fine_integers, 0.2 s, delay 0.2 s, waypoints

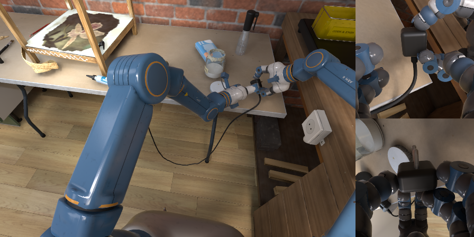R 675 -213 110, 41 51 -76, -63 -44 -64, 28, tips 0 -27 116, 15 30 118, -16 18 114. L 636 -156 104, 71 -69 -16, -40 -58 72, 56, tips 0 39 116, 15 -39 117, -15 -39 117. Camera 54 12 627, 60 10 -79, 17 -99 0
67519,-21311,11036,-22039,10518,-2030,2847,0,-2684,11599,1497,2998,11797,-1563,1847,11444,63648,-15641,10429,18718,407,11257,5579,0,3933,11579,1549,-3916,11725,-1531,-3896,11723

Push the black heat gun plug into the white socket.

67500,-21326,10989,-22132,10476,-2051,1339,0,-2384,11399,1097,2198,11497,-1362,2158,11551,66102,-18332,9947,19097,559,12027,5548,0,3968,11619,1549,-3842,11721,-1531,-3822,11719
